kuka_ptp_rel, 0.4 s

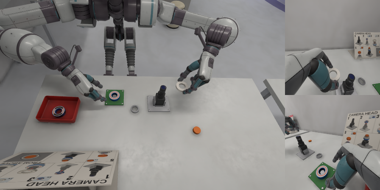R joints 126 65 -89 131 -103 40 -114, 616 -66 71, -16 57 -81, 95 31 3, 43, tips 21 14 153, 21 101 155, 9 55 92. L joints 75 80 -17 124 87 -64 57, 655 321 182, 8 -54 -83, -99 -10 -3, 31, tips 22 -23 153, 22 -93 155, 9 -56 79. Torso joints 276. Camera 1071 64 720, -56 10 -83, 6 100 8

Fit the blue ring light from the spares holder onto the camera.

R: PTP_REL {A1 -0.18, A2 -0.57, A3 0.01, A4 -0.58, A5 1.78, A6 -0.38, A7 -2.29}
R: GRIP(42.9)
L: PTP_REL {A1 -0.02, A2 -0.06, A3 -0.03, A4 -0.10, A5 0.00, A6 0.00, A7 -0.08}
L: GRIP(15.6)
